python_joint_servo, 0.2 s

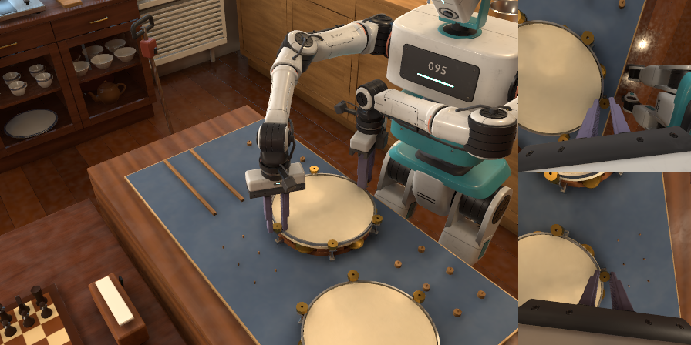R joints 101 9 -117 51 -65 77 159, 603 -109 74, 0 0 -100, 84 -54 0, 24. L joints 97 3 -97 104 -84 82 -154, 322 -59 75, -1 1 -100, -97 -26 0, 23. Torso joints 385. Base. Camera 1224 536 953, -52 -58 -62, -72 69 -5
right.servo_j([1.761, 0.155, -2.048, 0.891, -1.135, 1.352, 2.783])
right.gripper.move(0.024)
left.servo_j([1.699, 0.044, -1.699, 1.815, -1.468, 1.428, -2.696])
left.gripper.move(0.023)
torso.move(0.385)
base.move(0.000, 0.000, 0.000)

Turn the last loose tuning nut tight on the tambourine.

right.servo_j([1.758, 0.157, -2.040, 0.891, -1.142, 1.355, 2.722])
right.gripper.move(0.039)
left.servo_j([1.701, 0.042, -1.700, 1.815, -1.471, 1.423, -2.629])
left.gripper.move(0.034)
